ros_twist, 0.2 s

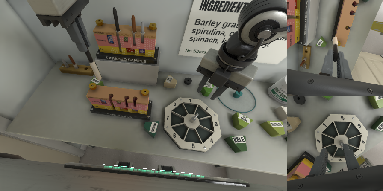R 344 -172 166, 0 0 -100, -55 -83 0, 35. L 379 185 286, 1 1 -100, -100 5 -1, 10. Base. Head 5 57. Camera 110 6 481, 54 5 -84, 9 -100 0

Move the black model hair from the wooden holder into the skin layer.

right_twist: {linear: {x: 0.000, y: 0.000, z: 0.000}, angular: {x: 0.00, y: 0.00, z: 0.00}}
right_gripper: {position: 0.035}
left_twist: {linear: {x: -0.130, y: -0.123, z: -0.040}, angular: {x: 0.00, y: 0.00, z: 0.00}}
left_gripper: {position: 0.000}
cmd_vel: {linear: {x: 0.000, y: 0.000}, angular: {z: 0.00}}
head: {pan: 0.00, tilt: 0.00}
